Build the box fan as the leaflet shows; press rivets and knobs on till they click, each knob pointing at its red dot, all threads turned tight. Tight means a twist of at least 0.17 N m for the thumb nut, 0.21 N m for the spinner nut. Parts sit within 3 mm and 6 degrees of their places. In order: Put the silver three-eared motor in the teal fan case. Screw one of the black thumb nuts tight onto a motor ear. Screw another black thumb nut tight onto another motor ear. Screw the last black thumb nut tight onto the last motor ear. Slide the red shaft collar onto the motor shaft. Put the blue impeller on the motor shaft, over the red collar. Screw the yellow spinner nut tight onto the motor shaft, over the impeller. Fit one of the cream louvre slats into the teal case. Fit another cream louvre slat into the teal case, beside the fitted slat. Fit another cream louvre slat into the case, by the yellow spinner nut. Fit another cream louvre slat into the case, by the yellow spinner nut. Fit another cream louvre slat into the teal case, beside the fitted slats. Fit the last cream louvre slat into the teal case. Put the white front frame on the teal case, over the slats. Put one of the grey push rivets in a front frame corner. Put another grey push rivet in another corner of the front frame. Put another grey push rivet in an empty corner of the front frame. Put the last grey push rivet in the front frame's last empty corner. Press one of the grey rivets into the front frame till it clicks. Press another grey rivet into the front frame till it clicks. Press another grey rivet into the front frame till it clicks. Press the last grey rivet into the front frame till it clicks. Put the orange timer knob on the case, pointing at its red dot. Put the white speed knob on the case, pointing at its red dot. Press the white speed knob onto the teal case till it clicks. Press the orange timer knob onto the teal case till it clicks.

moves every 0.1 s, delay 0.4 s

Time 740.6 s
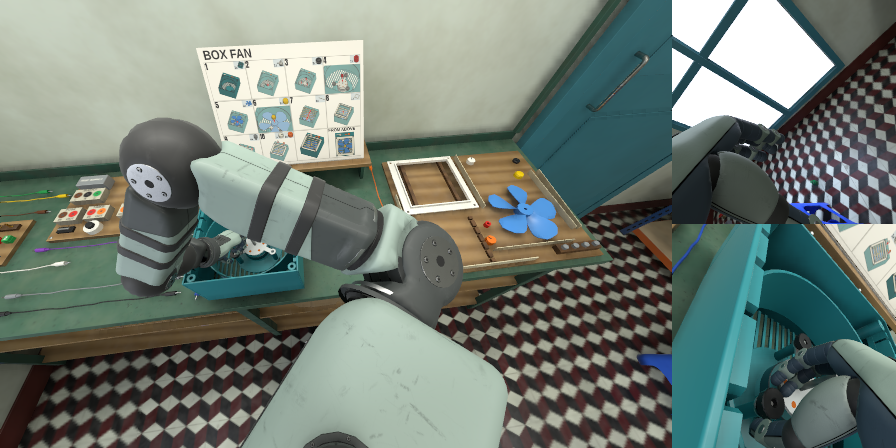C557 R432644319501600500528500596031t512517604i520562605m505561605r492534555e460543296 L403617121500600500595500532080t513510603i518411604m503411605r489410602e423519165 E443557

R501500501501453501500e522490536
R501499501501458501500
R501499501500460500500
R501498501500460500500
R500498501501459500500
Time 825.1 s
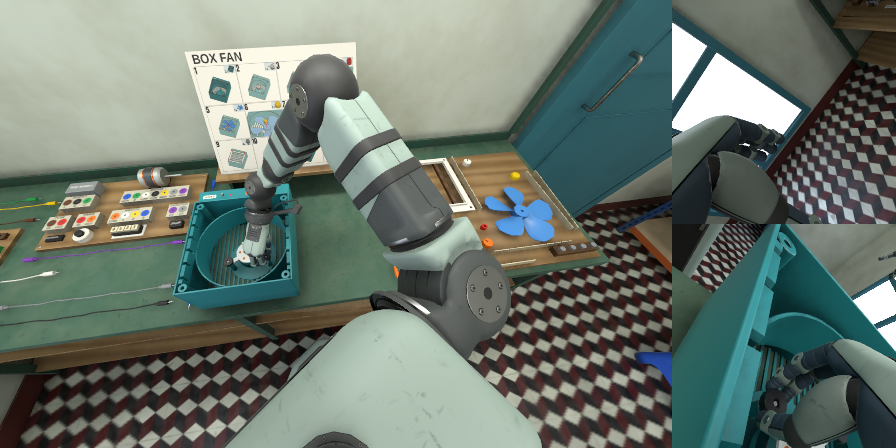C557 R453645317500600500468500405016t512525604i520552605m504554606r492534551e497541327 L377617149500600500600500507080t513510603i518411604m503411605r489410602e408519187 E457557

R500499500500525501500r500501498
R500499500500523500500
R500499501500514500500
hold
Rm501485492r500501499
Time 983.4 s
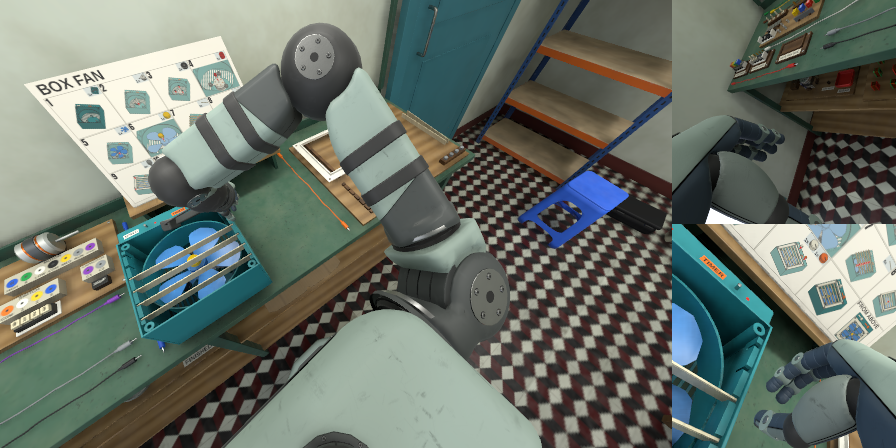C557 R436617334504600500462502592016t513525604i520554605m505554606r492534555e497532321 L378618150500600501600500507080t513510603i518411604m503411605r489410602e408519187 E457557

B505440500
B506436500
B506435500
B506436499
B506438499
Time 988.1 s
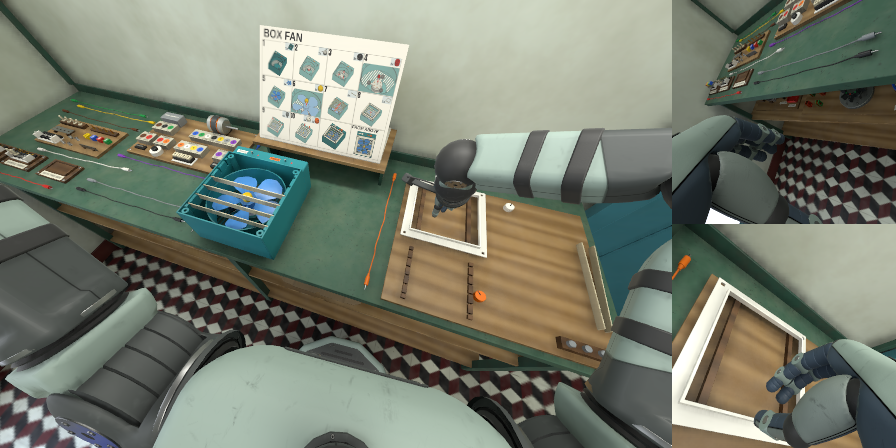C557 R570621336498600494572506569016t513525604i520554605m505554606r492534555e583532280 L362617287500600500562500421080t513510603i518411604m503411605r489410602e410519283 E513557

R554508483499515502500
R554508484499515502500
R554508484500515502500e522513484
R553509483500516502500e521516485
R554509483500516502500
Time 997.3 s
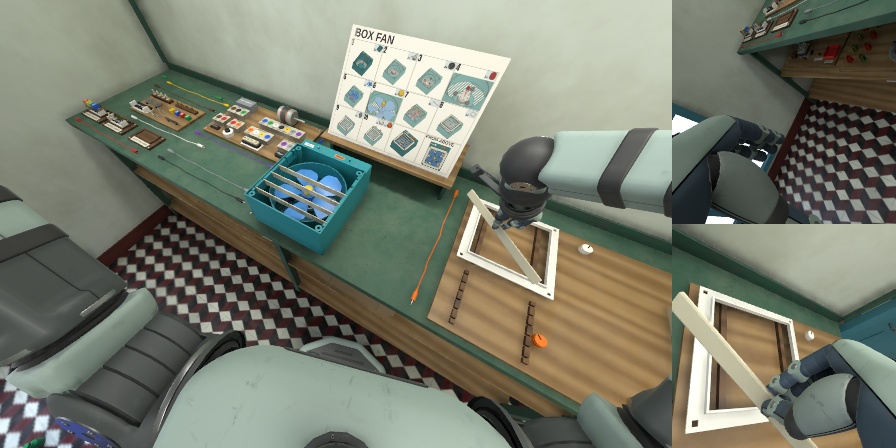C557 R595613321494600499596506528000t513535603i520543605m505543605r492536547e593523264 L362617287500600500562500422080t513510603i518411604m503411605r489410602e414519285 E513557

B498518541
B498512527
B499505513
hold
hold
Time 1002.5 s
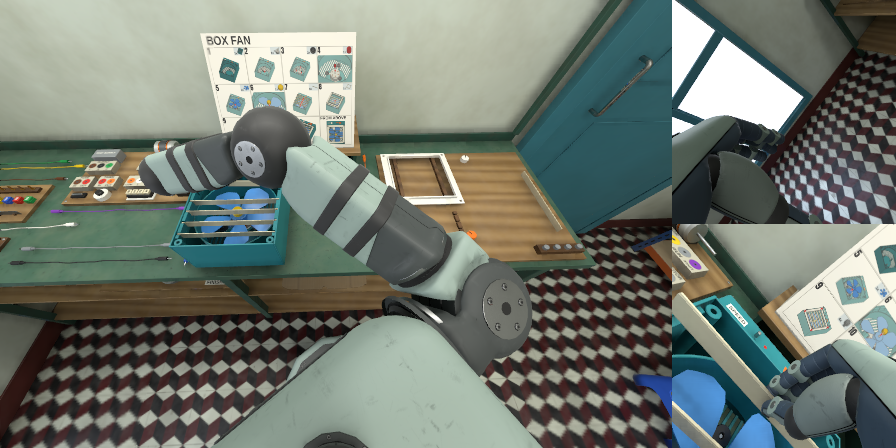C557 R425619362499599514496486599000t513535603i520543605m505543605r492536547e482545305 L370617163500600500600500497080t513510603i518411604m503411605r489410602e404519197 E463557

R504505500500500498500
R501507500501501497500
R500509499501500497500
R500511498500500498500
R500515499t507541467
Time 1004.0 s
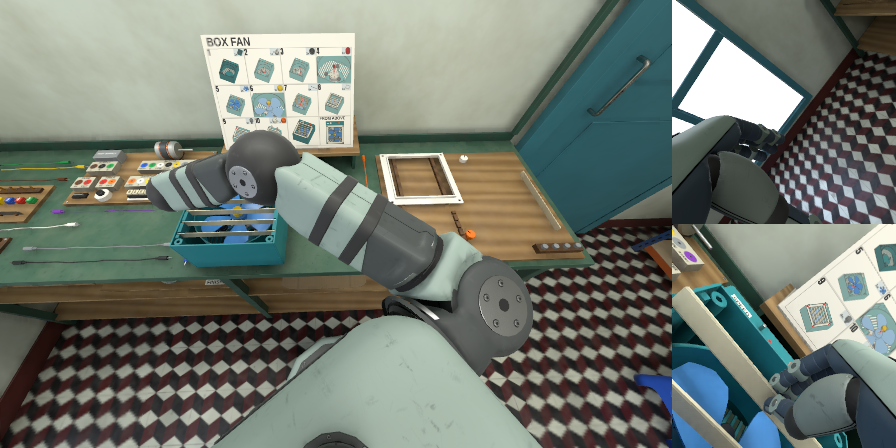C557 R425624363502598520497480598000t513537602i521545606m505545605r492536547e478552305 L369617163500600501600500497080t513510603i518411604m503411605r489410602e403520198 E463557

R501483497
R501489498
hold
hold
hold
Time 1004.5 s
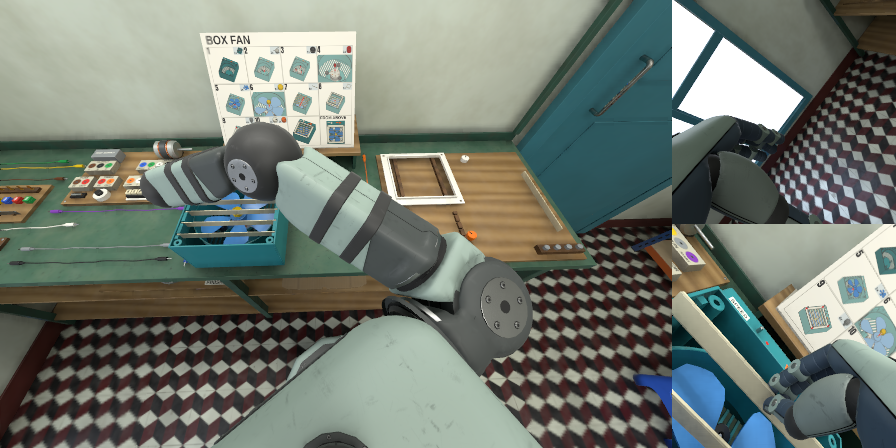C557 R426621362503598518496482598000t513537602i521545606m505544606r492536547e480548303 L369617163500600500600500497080t513510603i518411604m503411605r489410602e404519197 E463557

hold
hold
R502499499
hold
hold
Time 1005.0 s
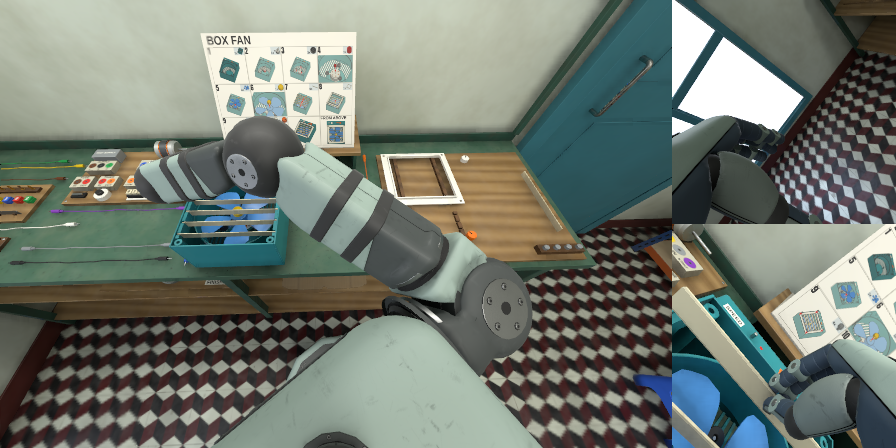C557 R426618362503598518496482598000t514537602i521545606m506544606r492536547e480546303 L370617163500600500600500497080t513510603i518411604m503411605r489410602e404519197 E463557

R502501499505500501500
R503502498509499502500e499504501
R502503497511499503500e499507503
R502503498512499503500e497510502
R502503498511499503500
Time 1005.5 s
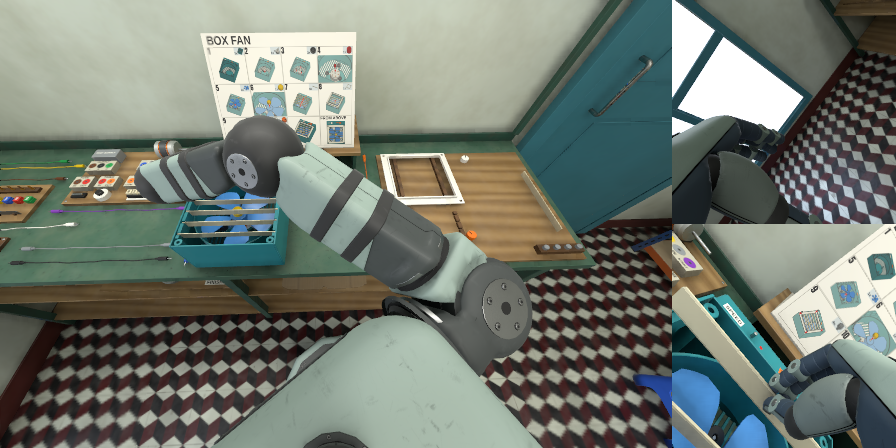C557 R426618362503598519496481598000t514537602i521545606m506544606r492536547e481546303 L370617163500600500600500497080t513510603i518411604m503411605r489410602e404519197 E463557

R502503498509500502500e496510499
R502503499505500501500
R503506499
R505505500
R506504500
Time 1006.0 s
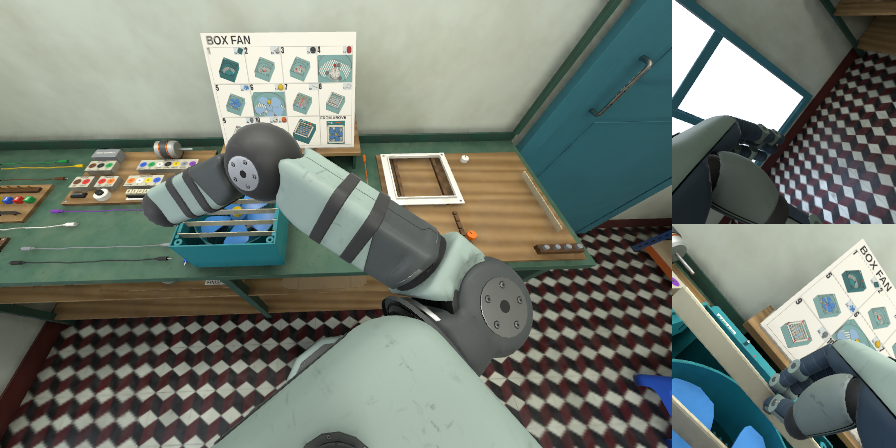C557 R426620361498592538495462592000t514537602i521545606m506544606r492536547e480549303 L370617163500600500600500497080t513510603i518411604m503411605r489410602e404519197 E463557

R504505500501500498500
R502507500501500496500
R502507500
R502505500500500499500
hold
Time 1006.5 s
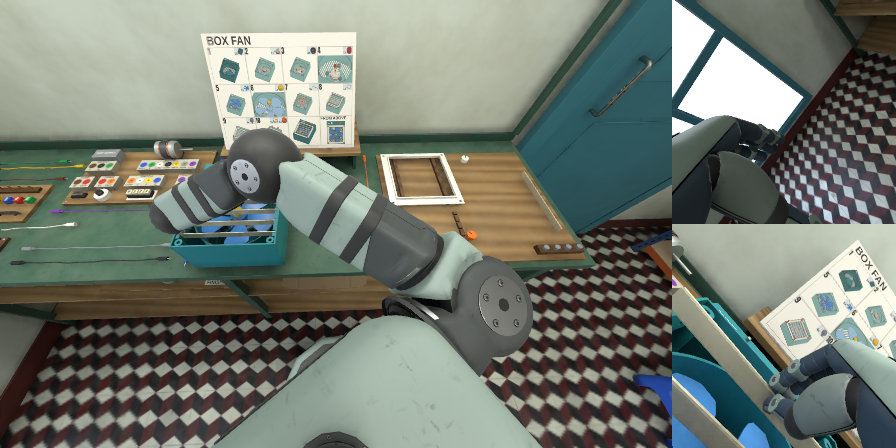C557 R427623361497591541495459591000t514537602i521545606m506544606r492536547e480551304 L370617163500600500600500496080t513510603i518411604m503411605r489410602e404519197 E463557

hold
hold
R502503500
R502506500
R502508500
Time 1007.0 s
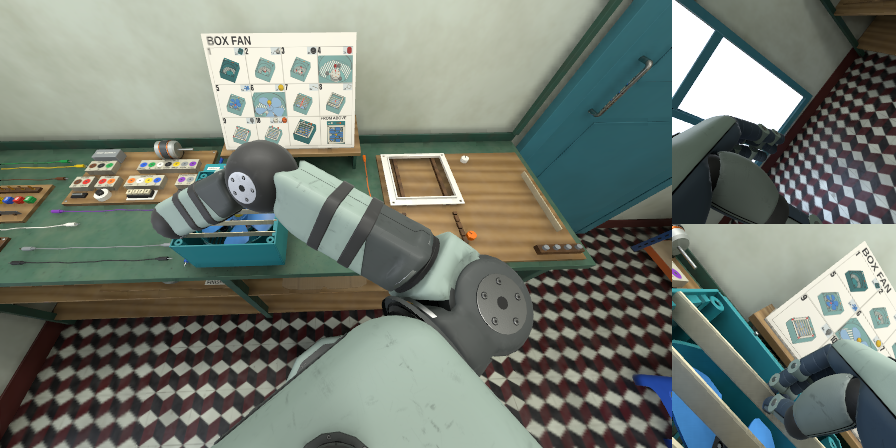C557 R427626361500591542493458591000t514537602i521545606m506544606r492536547e478554303 L370617163500600500600500497080t513510603i518411604m503411605r489410602e404519197 E463557

R502507500
hold
R502501500
hold
hold
Rt503524486i496485493m498485491
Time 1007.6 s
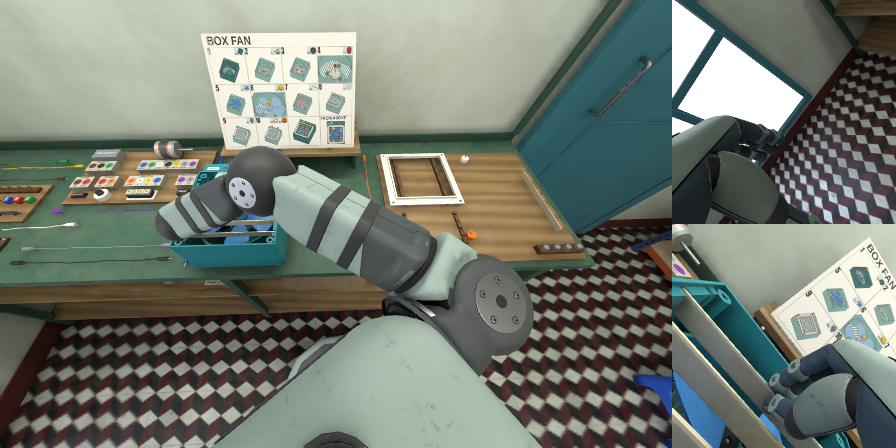C557 R427629361501591542493459591000t514537602i521545606m506544606r492536547e477557303 L370617163500600500600500497080t513510603i518411604m503411605r489410602e404519197 E463557

Rt500499500i500499500m500499500
Ri501500500m500501500
Ri504500500
Rt500500499i501500499m500500499
R502499500i501501499m500500499
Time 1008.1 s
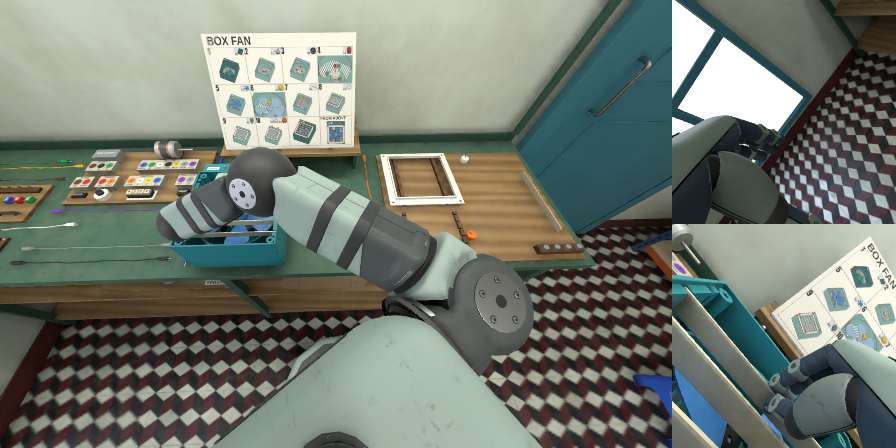C557 R427629361500591542493458591000t514537602i519545606m506545606r492536547e477557303 L370617163500600500600500497080t513510603i518411604m503411605r489410602e404519197 E463557

R502491500t500496500i501505499m500505499
R502482500500501500500t499490502i500509499m500509499r500499504
R508475500499502500500t499488502m499508499r500498505
R517474500498502500500t499493502i499504500m499504500r500498506
R533482501496505500500t499498501i499500500r500499504
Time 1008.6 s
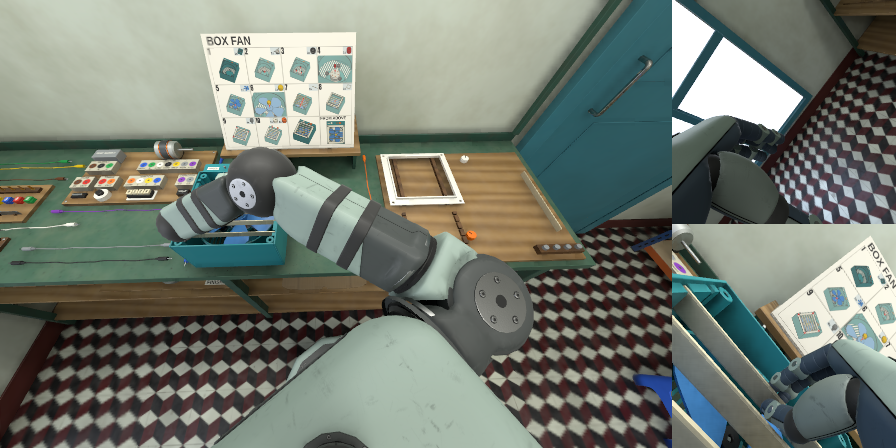C557 R427629361501591542493459591000t514534602i520547606m506547606r492536547e477557303 L370617163500600500600500497080t513510603i518411604m503411605r489410602e404519197 E463557

R547492502493508500500m500499501r500500503
R554496503492509501500m500499500r500500502e527473517
R555497504492509501500t500501500e526471510
R554497503493510501500r500500501e526474508
R551496502493509501500e529479511
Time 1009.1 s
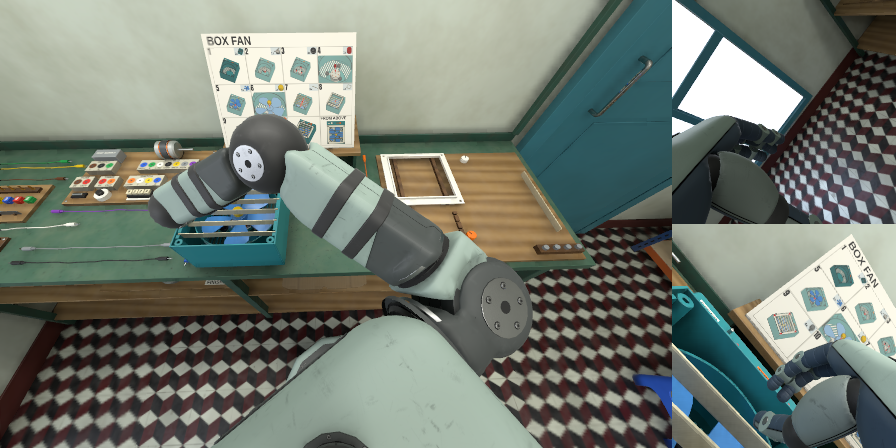C557 R434619362503592539498461592019t513524604i520555605m505555605r492534553e483546306 L370617163500600500600500496080t513510603i518411604m503411605r489410602e404519197 E463557

R542497502494507501500
R531498502496506501500
R517499501
R506500500499501500500
hold
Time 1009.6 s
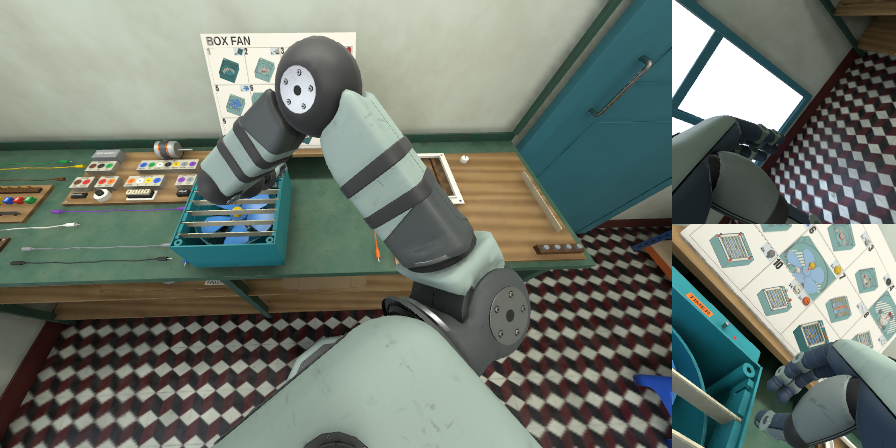C557 R462617363506597525514475596016t512525604i520554605m505554605r492534555e498531313 L370617163500600500600500497080t513510603i518411604m503411605r489410602e404519197 E463557

hold
hold
hold
hold
R501499501
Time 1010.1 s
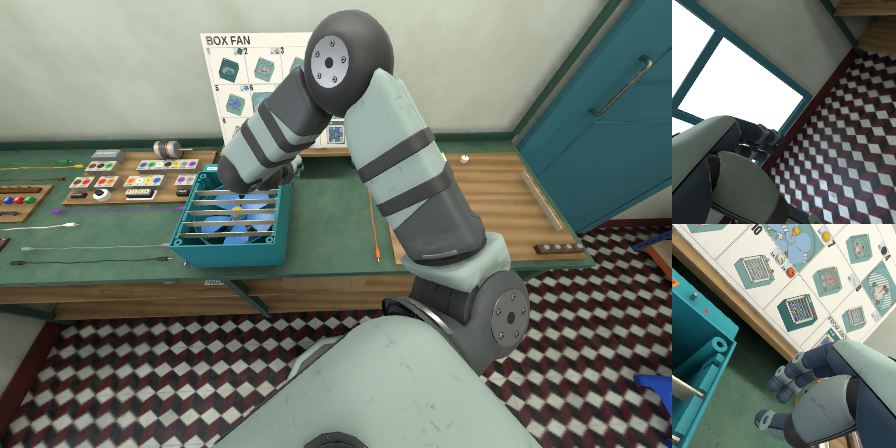C557 R471617363506598520520479596016t512525604i520554605m505554605r492534555e504528316 L369617163500600500600500496080t513510603i518411604m503411605r489410602e404519197 E463557

hold
R502500500
hold
hold
B498497497
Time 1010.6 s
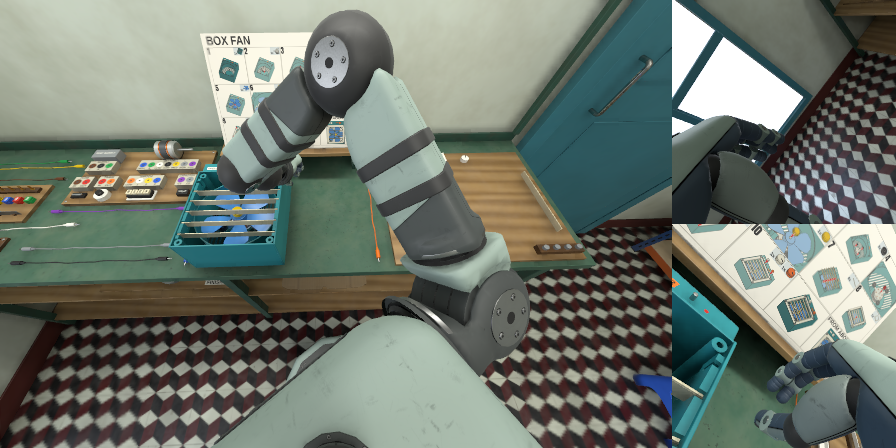C557 R470617363506598520520479596016t512525604i520554605m505554605r492534555e504528316 L369617163500600500600500497080t513510603i518411604m503411605r489410602e404519197 E463557

B493487488
B486474475
B479462463
B474455455
B472451452
B473452453
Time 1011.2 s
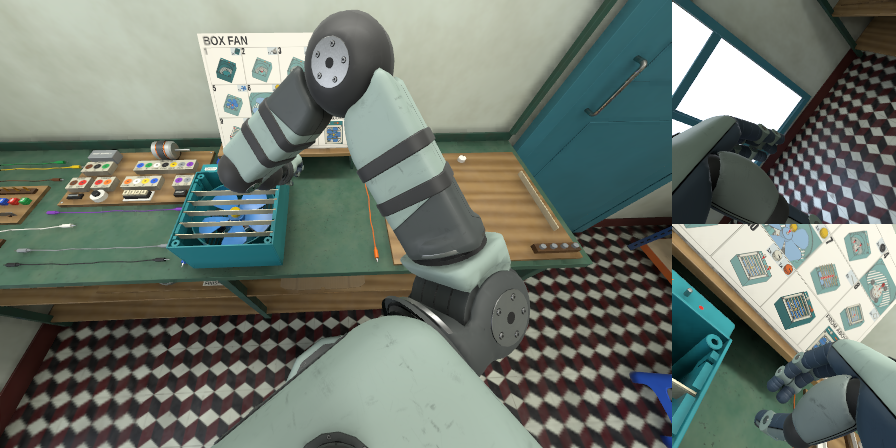C557 R471617363507598520520479596016t512525604i520554605m505554605r492534555e506528317 L370618163500600501600500496080t513510603i518411604m503411605r489410602e406519197 E463557

B476458458
B481468467
B488480479
B496492492
hold
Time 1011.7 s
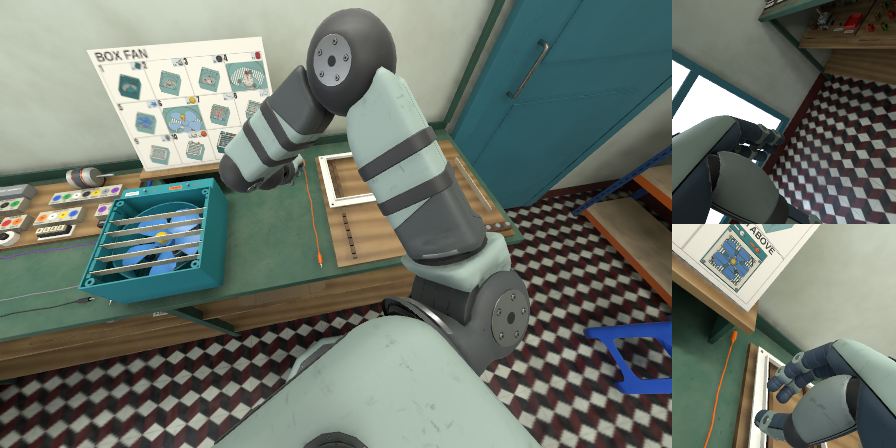C557 R471617363506598520520479596016t512525604i520554605m505554605r492534555e503528315 L369616162499600500600501497080t513510603i518411604m503411605r489410602e403519196 E463557

hold
hold
hold
hold
hold
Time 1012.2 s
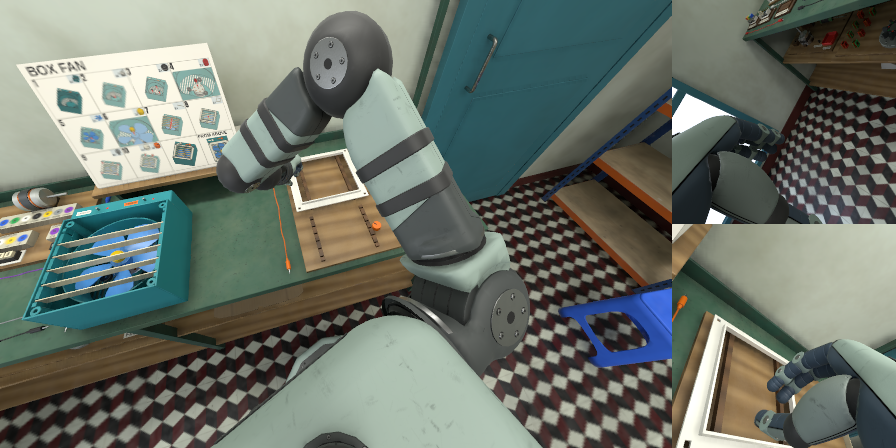C557 R470617363506598520520479596016t512525604i520554605m505554605r492534555e503529316 L369617163500600500600500497080t513510603i518411604m503411605r489410602e402520197 E463557

hold
hold
hold
R516502505499504500500
R532505510499508501500
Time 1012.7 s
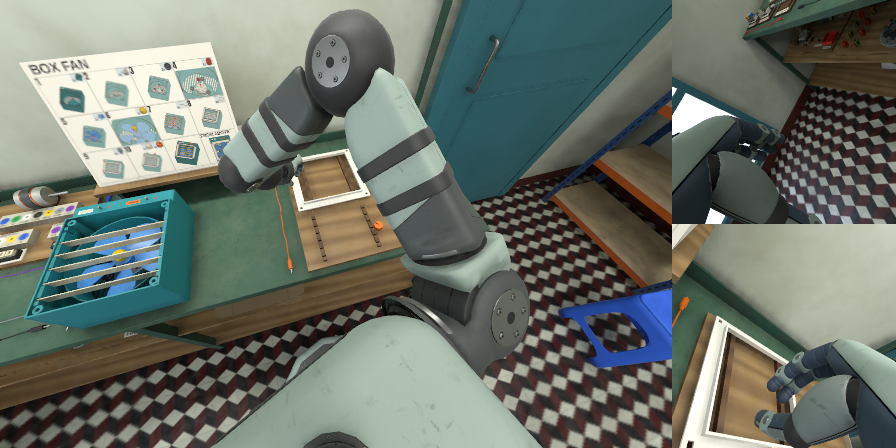C557 R471617363506598520520479596016t512525604i520554605m505554605r492534555e504528316 L369617163500600500600500497080t513510603i518411604m503411605r489410602e403519197 E463557

R543507514498510501500
R550509517498512501500
R552510518498513501500
R552509517498513502500
R552509517498513502500
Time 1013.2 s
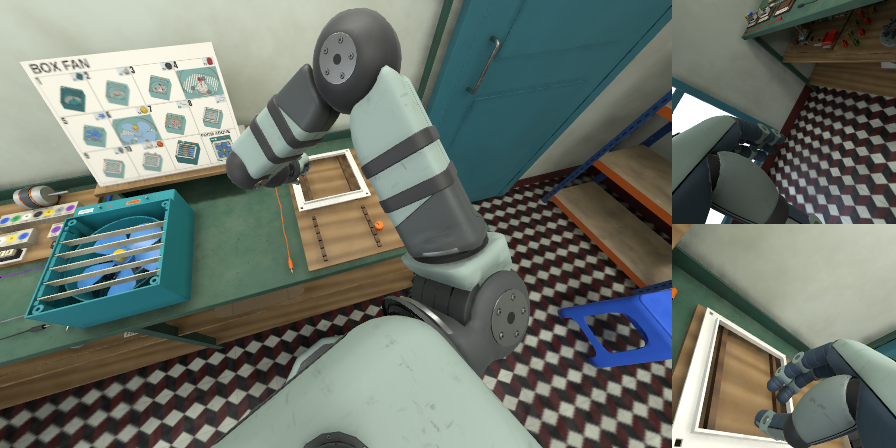C557 R477618365507598519525480595016t512525604i520554605m505554605r492534555e507528318 L370617163500600500600500496080t513510603i518411604m503411605r489410602e404519197 E463557

R553509518498514501500
R553510518498514501500e533509514
R553510517498513502500
R553510517498513502500
R553509518498513502500
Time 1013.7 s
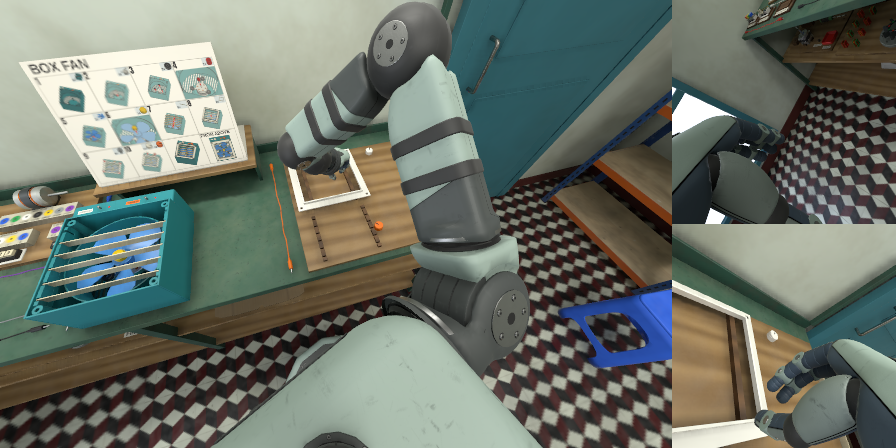C557 R504623374508599513548485587016t512525604i520554605m505554605r492534555e523530326 L369617163500600500600500496080t513510603i518411604m503411605r489410602e404519197 E463557

R552509518498513502500
R552509517499513502500
R552509517499513502500
R553509517499513502500
R553509517499513502500
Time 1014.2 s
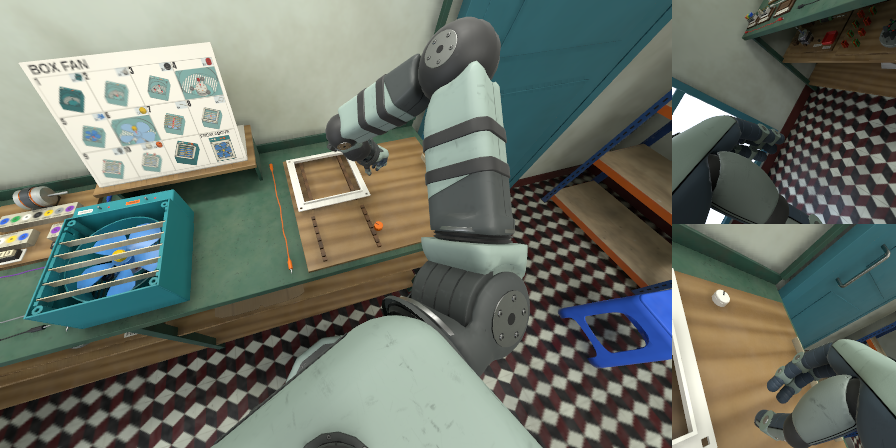C557 R532629384507600506568490572016t512525604i520554605m505554605r492534555e540535332 L369617162500600500600500496080t513510603i518411604m503411605r489410602e403520196 E463557

R553509517499513502500
R552509517499513502500
R551509516500513502500
R550509516500513502500
R546510514500512502500
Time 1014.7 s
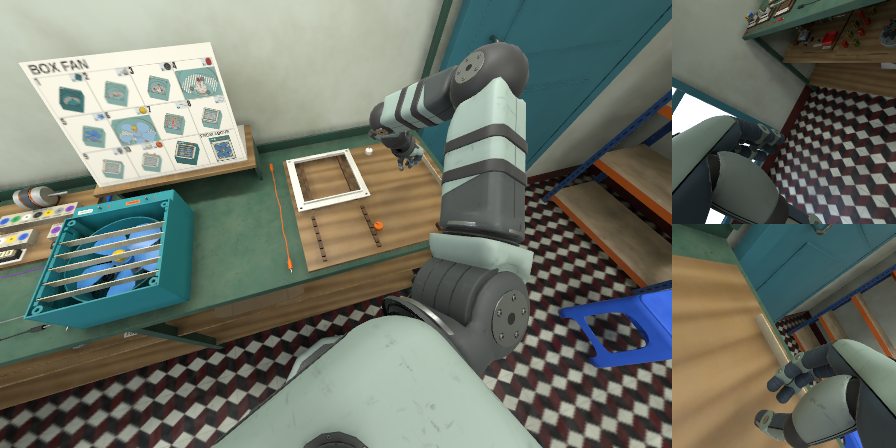C557 R560635393504600502585495553016t512525604i520554605m505554605r492534555e554542335 L369617162500600500600500496080t513510603i518411604m503411605r489410602e403520196 E463557

R531515509500508502500
R515519504
R504512501501501500500
hold
hold
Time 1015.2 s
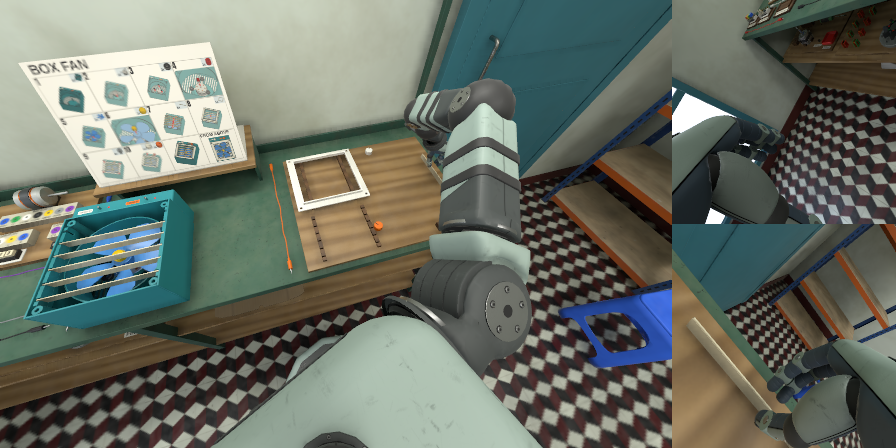C557 R587640402501600500595500531016t512525604i520554605m505554605r492534555e558555338 L369617162500600500600500496080t513510603i518411604m503411605r489410602e403520196 E463557

R500499499
hold
R501501499
R502506496500501500500
R504512494
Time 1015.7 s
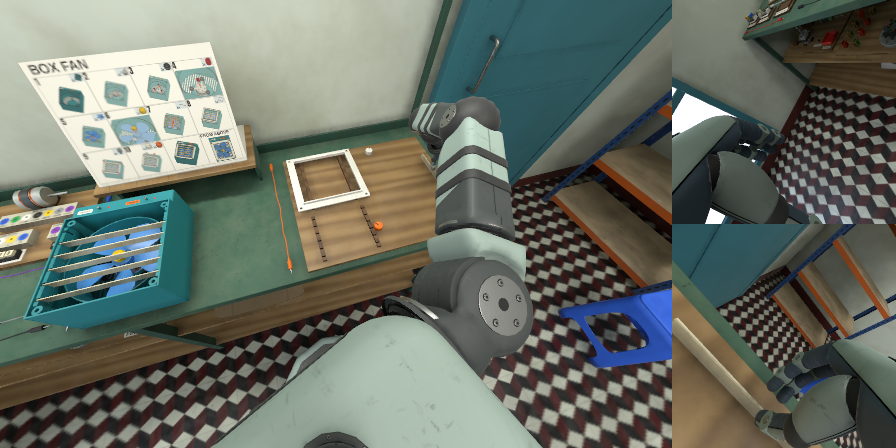C557 R591646403500600500596500528016t512525604i520554605m505554605r492534555e557561339 L369617162500600500600500496080t513510603i518411604m503411605r489410602e403519196 E463557

R503515495
R501515498
R501510499499500500500
R500503499
hold
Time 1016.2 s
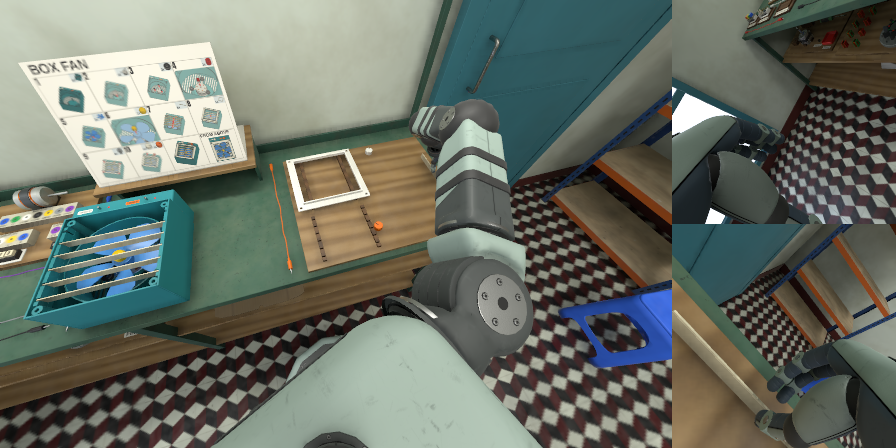C557 R592649402500600500596500527016t512525604i520554605m505554605r492534555e558562339 L369617162500600500600500496080t513510603i518411604m503411605r489410602e403519196 E463557

hold
hold
hold
R500499498
R499499498
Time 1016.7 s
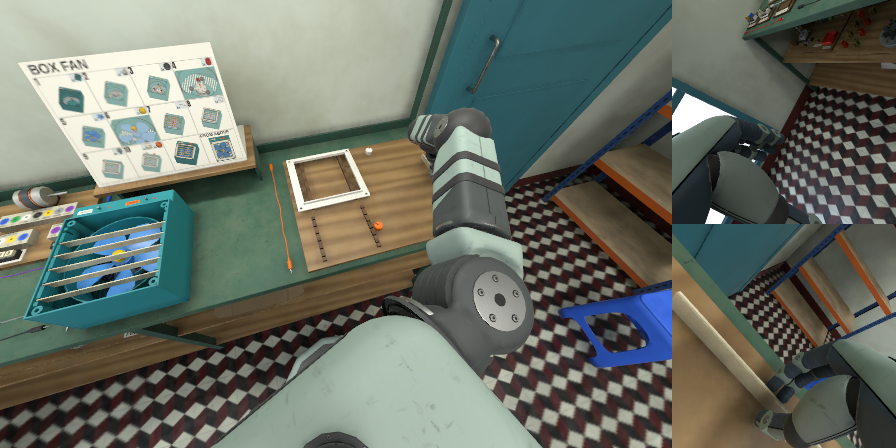C557 R592653402500600499596500527016t512525604i520554605m505554605r492534555e557566340 L369617162500600500600500496080t513510603i518411604m503411605r489410602e403519196 E463557

hold
hold
hold
R501499499t500503500i500498500m500497500
Rt500504500i500496500m500496500
R501499500t500504500m500495500
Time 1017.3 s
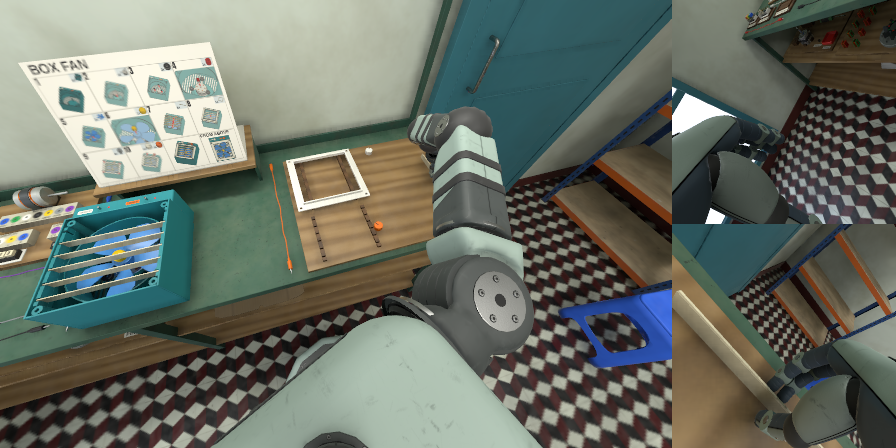C557 R592653402500600499596500527016t512525604i520554605m505554605r492534555e557565340 L369617162500600500600500496080t513510603i518411604m503411605r489410602e403519196 E463557

Rt500504500i500496500m500495500
Rt500504500i500496500m500495500
Rt500504500i500496500m500495500
Rt500504500i500496500m500495500
Rt500504500i500496500m500496500
Rt500499500i500496500m500500499
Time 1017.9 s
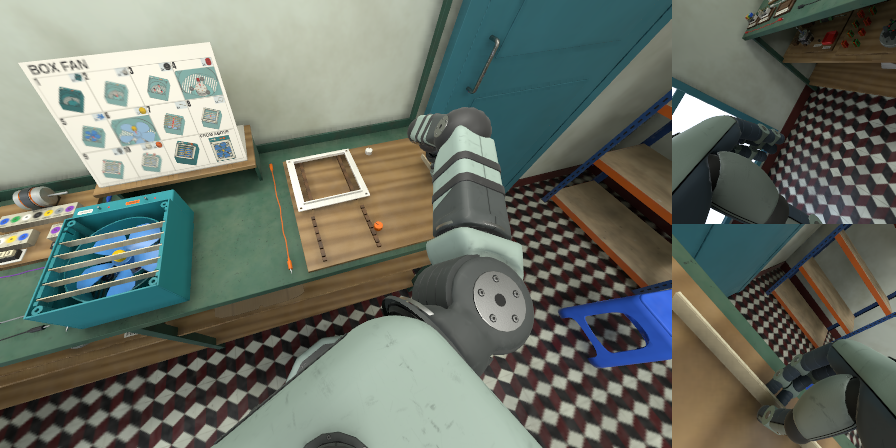C557 R592653402500600499596500527007t513530604i520550605m505548605r492534555e557566340 L369617162500600500600500496080t513510603i518411604m503411605r489410602e403519196 E463557

Rt500503499i500499500m500498499
Rt501510496i499497498m500495497r500500499
Rt502517493i499495497m500492496r500500497
R501498499t503523490i498491496m499489494
R501489498t505535478i496483491m498482488
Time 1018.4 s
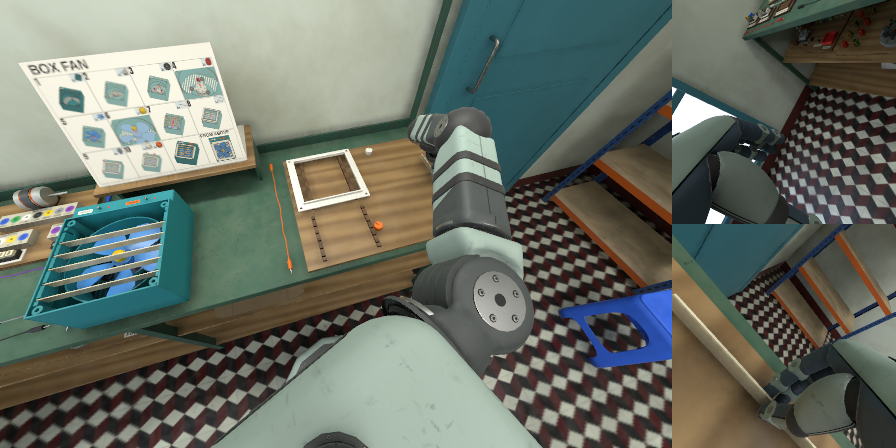C557 R592653402500600499596500527001t513531605i520545606m505545606r492534555e557566340 L369617162500600500600500496080t513510603i518411604m503411605r489410602e403519196 E463557

R500480498t508544463i494476485m496475482r500500498
R495472497501498500500i494475484m497475481r500500498
R488470495501496499500r500500498
R471476489500493499500r500500498
R456485485500490499500r500500498
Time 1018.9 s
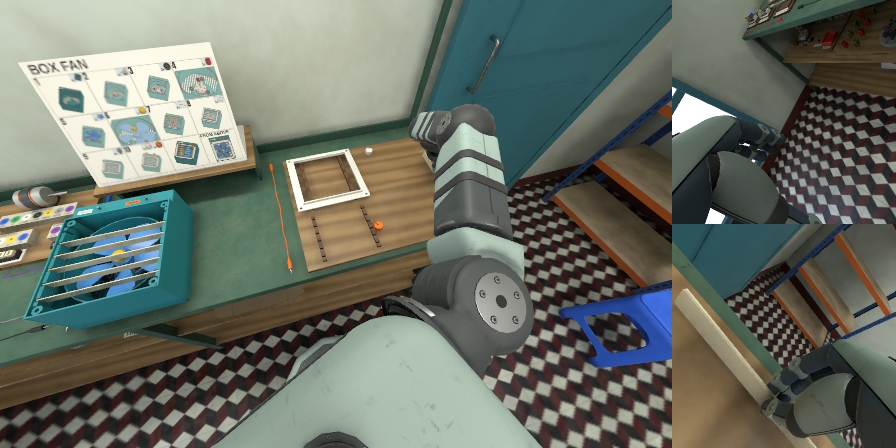C557 R592650402500600499596500527000t513535604i520545605m505544605r492534553e557564340 L369617162500600500600500496080t513510603i518411604m503411605r489410602e403519196 E463557

R449489483500488499500e497478494
R448490483500487500500r500501498
R448491483500487500500
R448491483500488500500
R449490483500488500500
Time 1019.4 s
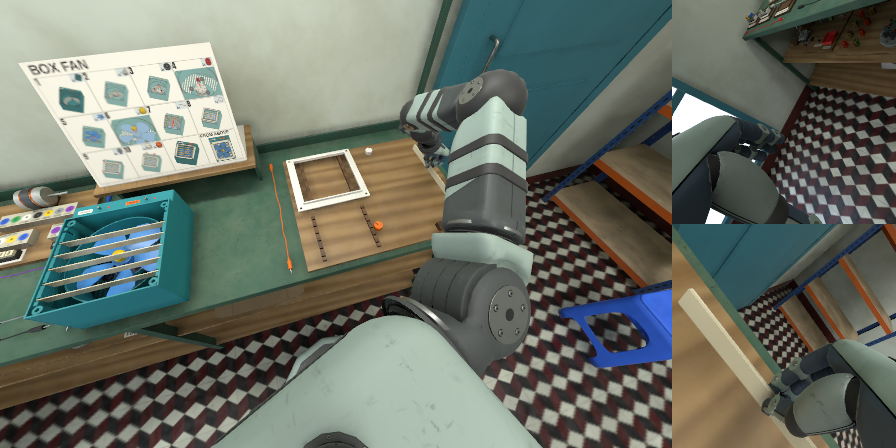C557 R577639397501600500592499539000t513536603i519545605m505544605r492534549e559550336 L369617163500600500600500497080t513510603i518411604m503411605r489410602e403520196 E463557

R448490483500487500500r500501499
R448490483500487500500
R449491482500488500500
R449491482500488500500
R449491483500487499500
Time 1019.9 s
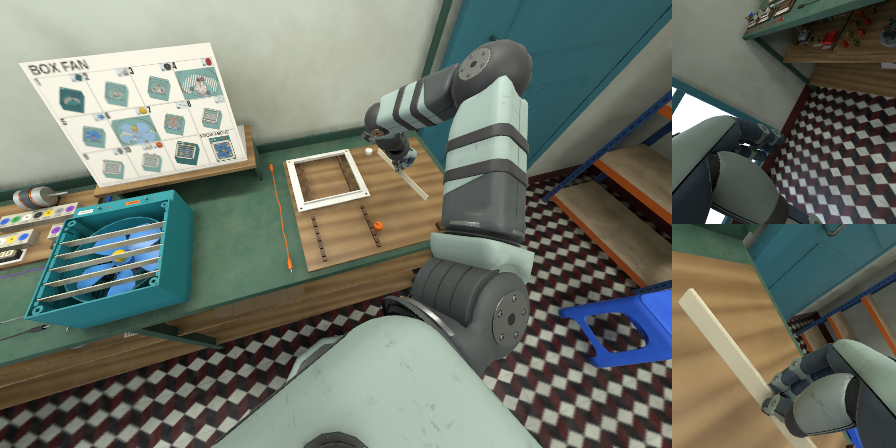C557 R549634388502600501580498560000t513536603i519545605m505544605r492535548e553540334 L369617163500600500600500497080t513510603i518411604m503411605r489410602e403520196 E463557

R449491483500487500500
R449491483500487500500e473495494
R449490483501487500500
R450491483501487500500
R450491483500488500500
